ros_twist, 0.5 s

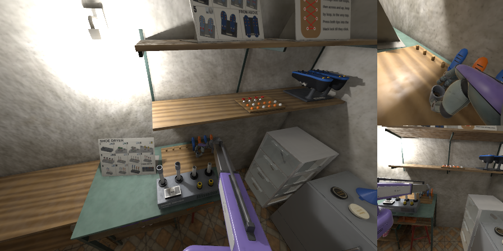R 794 114 46, -25 34 -91, 80 59 0, 33, tips 16 24 122, 24 78 123, 6 65 124, -8 30 74, -17 31 65. Base. Camera 44 174 922, 80 2 -60, 3 -100 0

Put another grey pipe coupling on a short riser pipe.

twist: {linear: {x: 0.000, y: 0.000, z: 0.018}, angular: {x: 0.00, y: 0.00, z: 0.00}}
gripper: {position: 0.018}
thumb: {thumb_x: 0.000, thumb_y: 0.000, thumb_z: 0.000}
index: {index_x: 0.000, index_y: 0.000, index_z: 0.000}
middle: {middle_x: 0.000, middle_y: -0.002, middle_z: -0.002}
ring: {ring_x: 0.001, ring_y: -0.003, ring_z: -0.010}
little: {little_x: 0.000, little_y: -0.002, little_z: -0.008}
cmd_vel: {linear: {x: 0.000, y: 0.000}, angular: {z: 0.000}}
